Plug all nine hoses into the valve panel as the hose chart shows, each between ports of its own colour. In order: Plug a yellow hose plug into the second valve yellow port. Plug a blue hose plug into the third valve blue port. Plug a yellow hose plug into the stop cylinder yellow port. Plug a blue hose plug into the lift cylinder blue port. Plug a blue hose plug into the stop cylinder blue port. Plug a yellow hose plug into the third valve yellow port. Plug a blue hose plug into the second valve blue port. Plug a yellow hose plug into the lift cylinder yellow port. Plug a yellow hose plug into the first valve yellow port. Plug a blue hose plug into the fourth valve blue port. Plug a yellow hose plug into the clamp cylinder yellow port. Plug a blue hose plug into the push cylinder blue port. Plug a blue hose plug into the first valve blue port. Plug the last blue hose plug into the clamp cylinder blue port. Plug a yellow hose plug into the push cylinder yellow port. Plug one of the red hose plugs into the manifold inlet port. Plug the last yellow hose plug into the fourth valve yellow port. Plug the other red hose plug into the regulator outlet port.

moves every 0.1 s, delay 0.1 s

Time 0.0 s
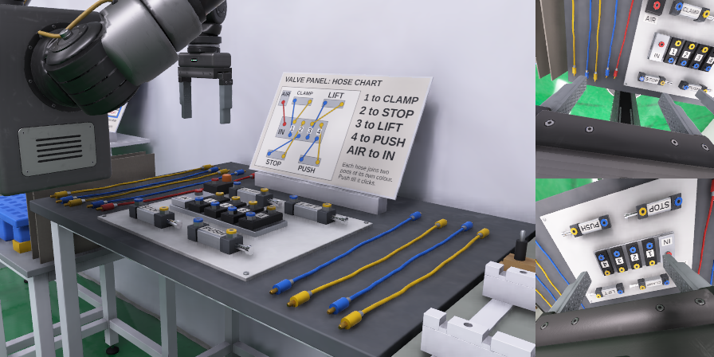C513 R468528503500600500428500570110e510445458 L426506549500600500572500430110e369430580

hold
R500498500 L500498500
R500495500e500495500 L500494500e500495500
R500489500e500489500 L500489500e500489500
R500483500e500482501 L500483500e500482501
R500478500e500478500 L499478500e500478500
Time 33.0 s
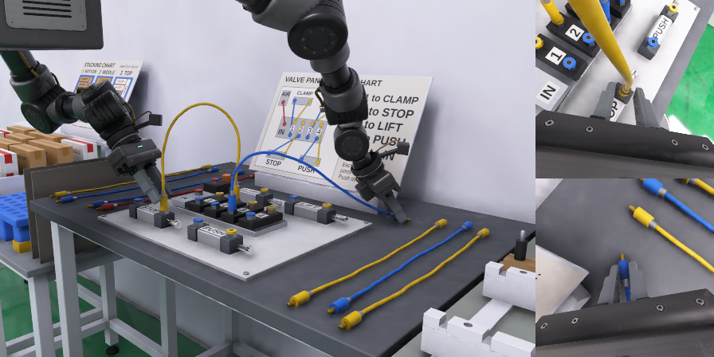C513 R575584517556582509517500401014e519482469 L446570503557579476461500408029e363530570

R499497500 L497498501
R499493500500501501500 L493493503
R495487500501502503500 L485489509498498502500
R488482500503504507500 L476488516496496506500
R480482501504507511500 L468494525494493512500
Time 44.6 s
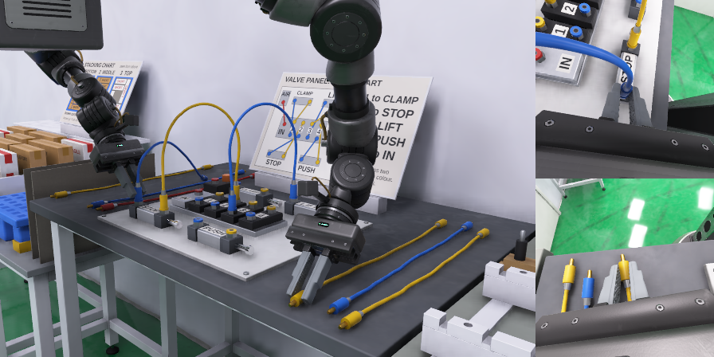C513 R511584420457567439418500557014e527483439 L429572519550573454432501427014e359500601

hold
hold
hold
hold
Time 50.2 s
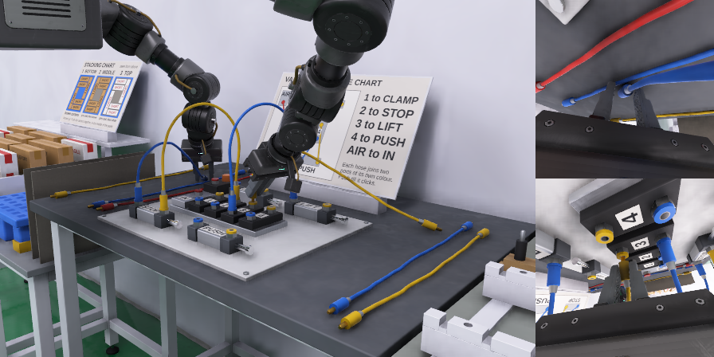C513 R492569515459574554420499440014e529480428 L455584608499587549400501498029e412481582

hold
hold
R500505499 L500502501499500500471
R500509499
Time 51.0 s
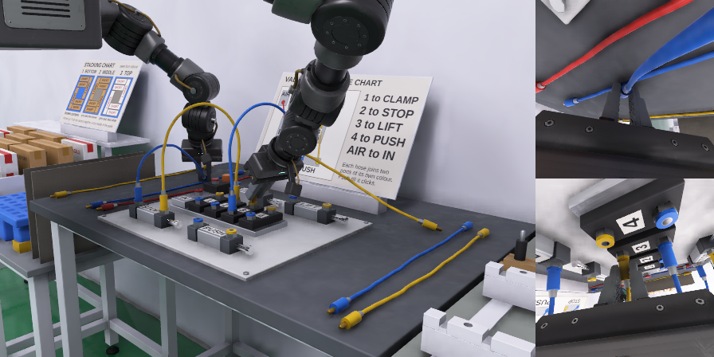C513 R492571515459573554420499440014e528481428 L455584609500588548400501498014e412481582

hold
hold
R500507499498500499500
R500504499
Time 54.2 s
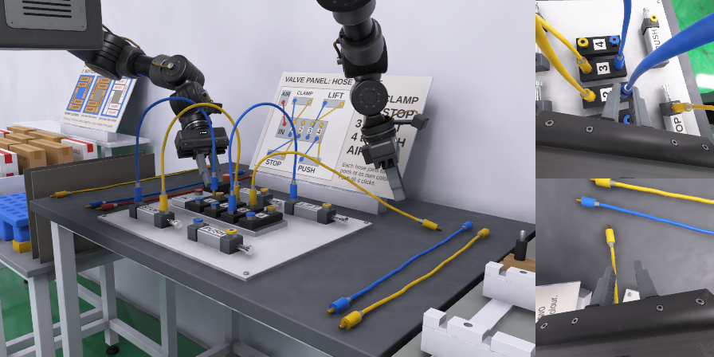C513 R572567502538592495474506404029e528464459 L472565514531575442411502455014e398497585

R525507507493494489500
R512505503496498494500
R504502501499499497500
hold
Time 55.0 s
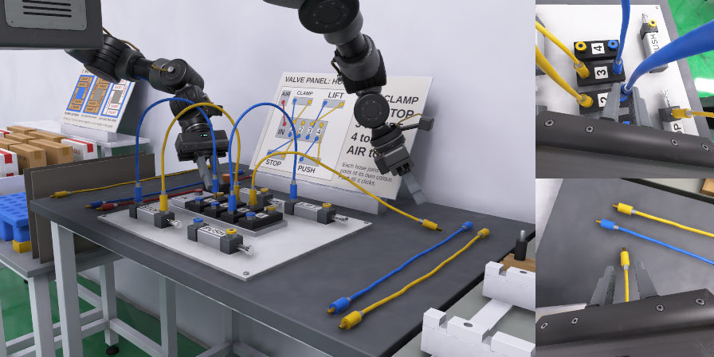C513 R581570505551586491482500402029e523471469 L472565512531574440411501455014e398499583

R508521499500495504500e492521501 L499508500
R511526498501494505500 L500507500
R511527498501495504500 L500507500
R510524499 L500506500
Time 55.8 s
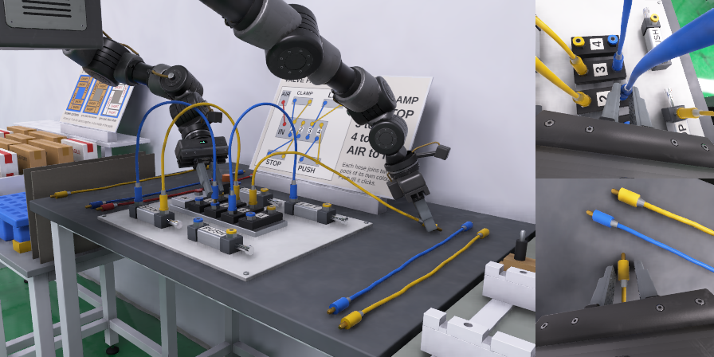C513 R587584503545589495489500401029e510491478 L472569512531574440411501455014e398501582

L500502500
hold
hold
hold
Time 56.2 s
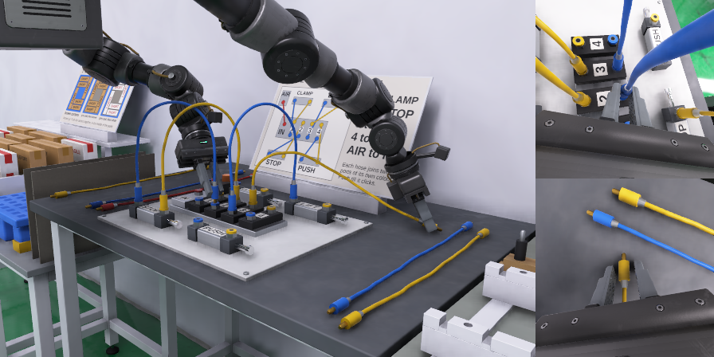C513 R587584504545589495489500401029e508493479 L472569512531574440411501455014e398501582

R500500500500500500470 L500505500
L500508500
L500511500
L500511500
L500512500
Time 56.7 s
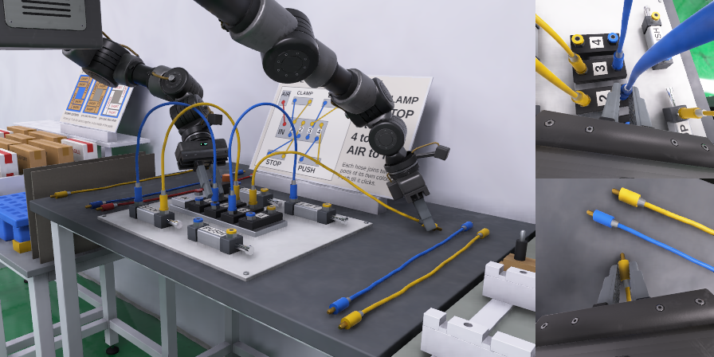C513 R587584504545589495489500401015e508492479 L472570512531574440411501455014e398501581

L500513500
L500511500
hold
L500506500
L500503500
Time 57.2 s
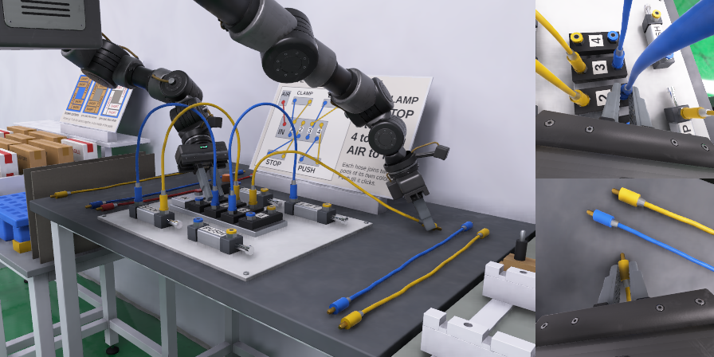C513 R587584504546589495489500401014e508492479 L472572512532573439411501455014e398502581

R502501501 L500500500
L500498500
hold
hold
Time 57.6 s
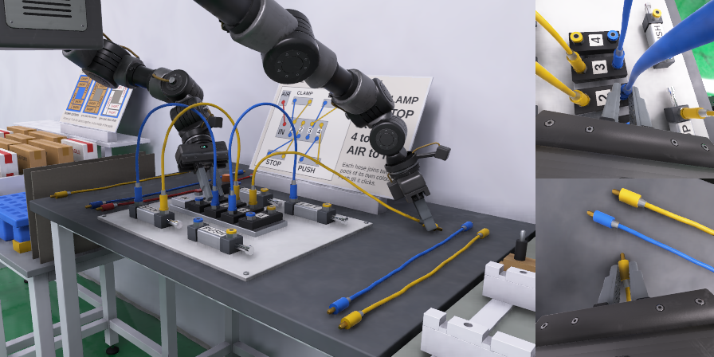C513 R587584504545589495489500401014e508493479 L472572512531574440411501455014e398502581

hold
L500498500500500499515
hold
hold
hold
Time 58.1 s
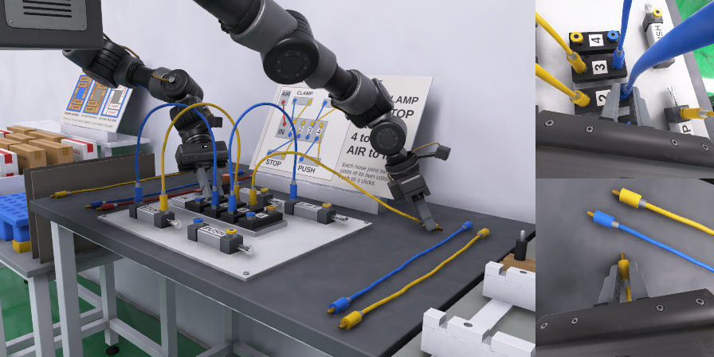C513 R587584504545589495489500401014e508493479 L472571512532574440411502455022e398502581

L499500500
hold
R499500498e507494495 L498498502
R498496498e518486487 L496494506
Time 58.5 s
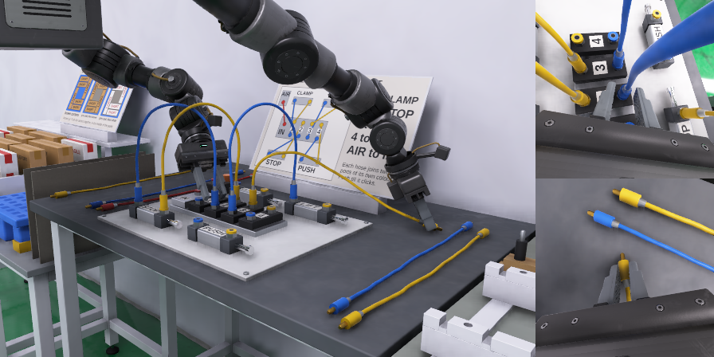C513 R587584504545589495489500401014e508493479 L472571512532574441411502455029e398502581

R494488500502502503500 L491489512500499502500
R488479503504504507500 L485485518500497505500
R479478503507507512500 L477487522501494510500e488485520
R469482503510510516500 L470493524502490514500
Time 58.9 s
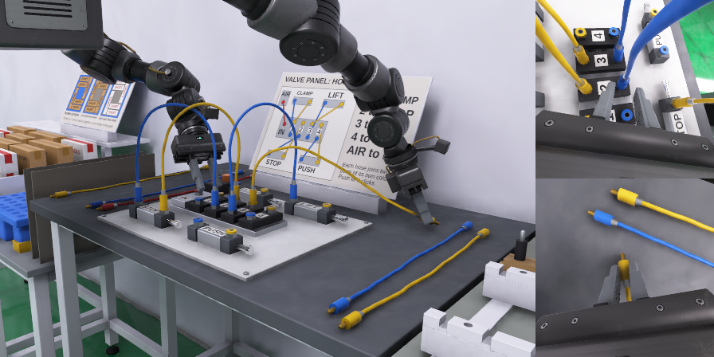C513 R584580504541591497486503401014e517485471 L468567517530575441412498452029e395500585

R463486504512513519500 L465500523502488518500
R460488504513514521500 L464503523502486521500
R459488504513514522500 L462505523503486522500
R459489503514515523500 L459506524503485524500
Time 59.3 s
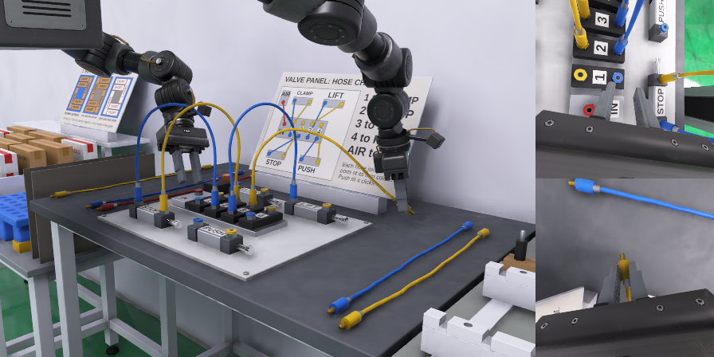C513 R571574506519598507468513406014e525477460 L455566526520583448424480438029e390496592

R458489504513515523500 L456506525504484524500
R459489504513514523500 L455505525504483525500
R458489505512514524500 L454504526504483525500e492490510
R459490505512514524500 L455504525504483525500e495484512
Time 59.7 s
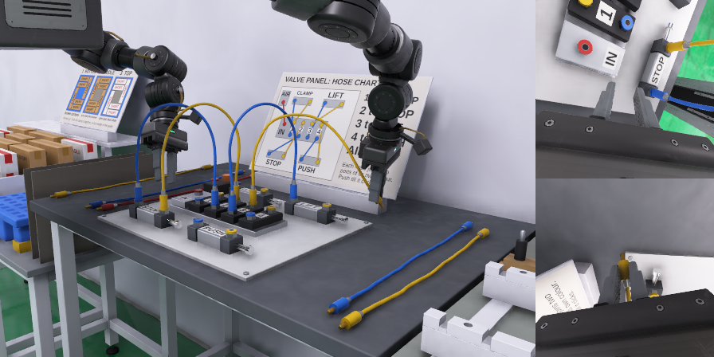C513 R556569508494597523447516417014e528477447 L439568536504589455448464423029e385493596

R459490506512515524500 L455504525505483525500e498478513
R460490506512514524500 L455503523505483525500e500476512
R463492506511513523500 L455502523505483524500e500476511
R465495505510512522500 L454502522506483524500e500477510
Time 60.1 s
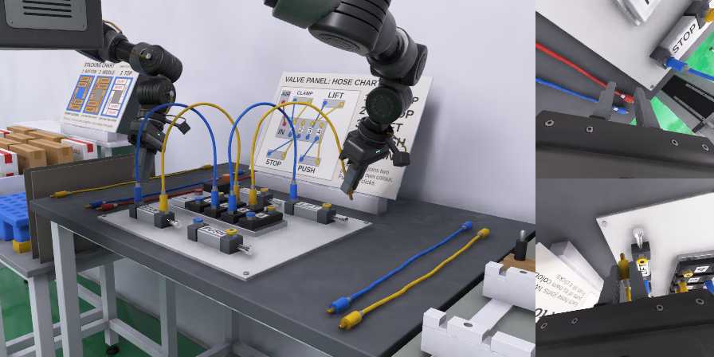C513 R541565511472587541429510431014e528481436 L422570546484590460481457412029e384486601

R472500504507510517500 L454502522506483524500e499478509
R482503503505506511500 L454501522506482524500e499482507
R491504502503503506500 L454501523506482524500e497487506
R496503501 L455501521506483523500e496490505
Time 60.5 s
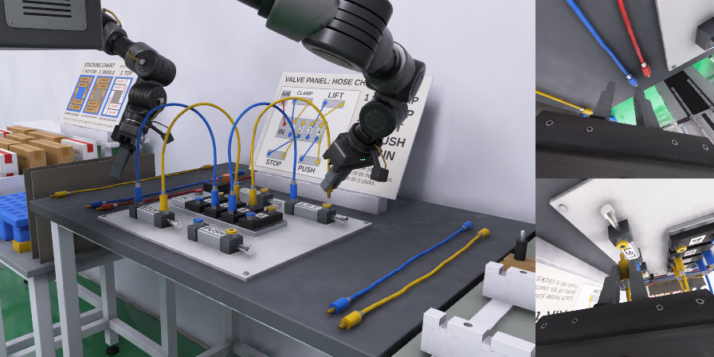C513 R532565512462576552420501440014e526487429 L404570554466586461515464408029e383478604

L454500521506483524500e492494505
L454500521507482524500e490499504
L455500520507483523500e493499503
Re498503501 L458502518507484521500e493500503
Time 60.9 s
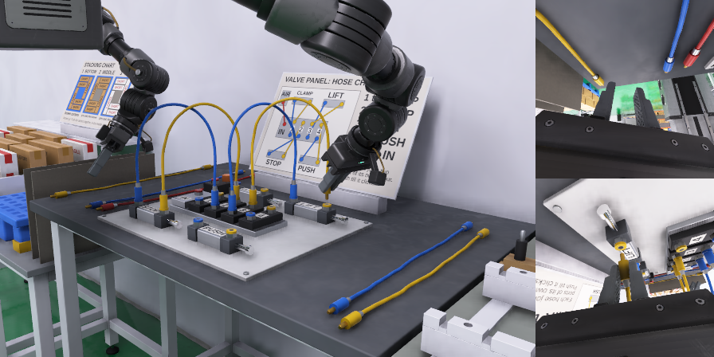C513 R532565512461575553420501440014e525488429 L387571563450576458545482413029e380476606

L465503515506487517500e494502502
L475504510504491512500
L487503506502495507500
hold
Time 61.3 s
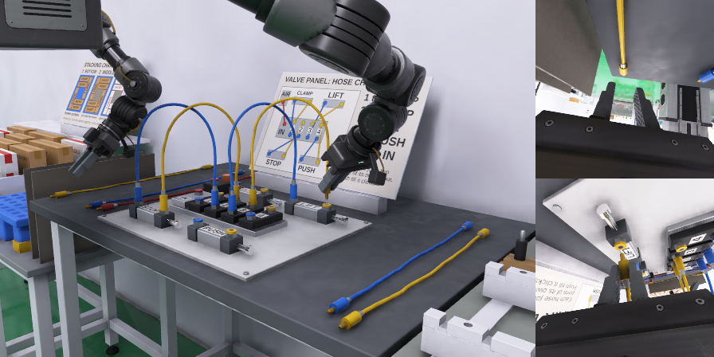C513 R532565512461575553420501440014e525489429 L375572568442568455561499420029e377476607

L499500500
hold
hold
R500504500 L497505498
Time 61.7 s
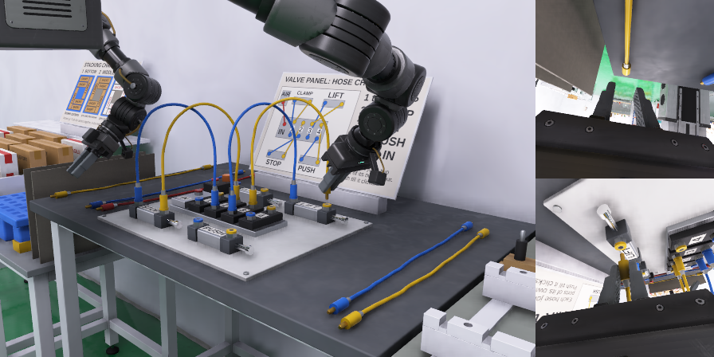C513 R532565512461575553420501440014e525489429 L374572568441567454561500421029e377477607

R500507500 L494510496
R500509500 L490518492
R500507500 L488522491
R500506500 L487523490
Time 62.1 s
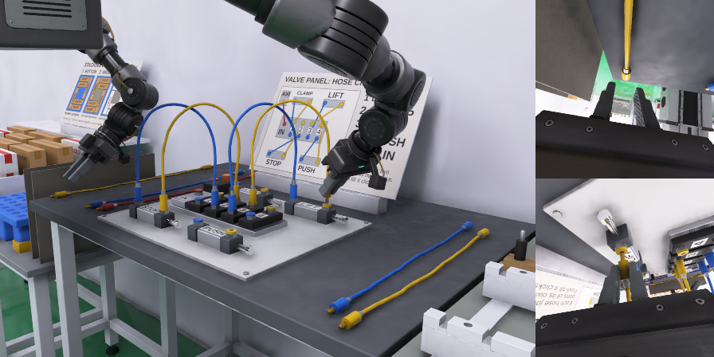C513 R532568512461575553420500440014e525490430 L372576566441567454561500421029e376480606

R499505500 L488520492
R500504500 L491515493500500500500
L495510496
R500503500499500501500 L498505498
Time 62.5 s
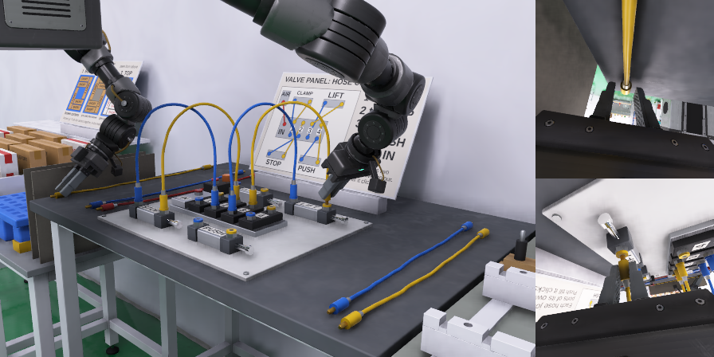C513 R532569512461575553420501440014e524490431 L367584563441567454561500421029e375486604

hold
hold
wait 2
R500506500 L500501500500500500471
R500509500
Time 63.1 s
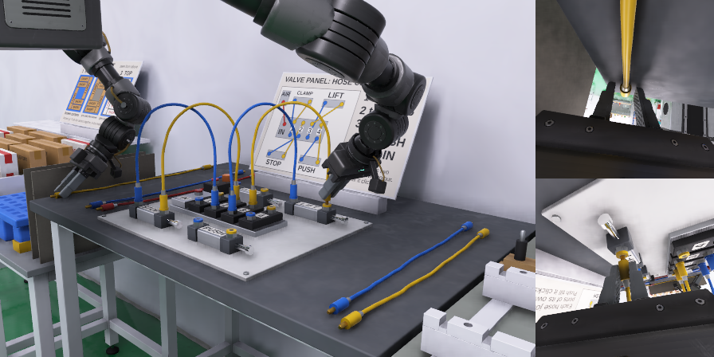C513 R532569512460575553420500440014e524490432 L367584563441567454561500421029e375487604

R500512500
R500512500
R500513500
R500514500
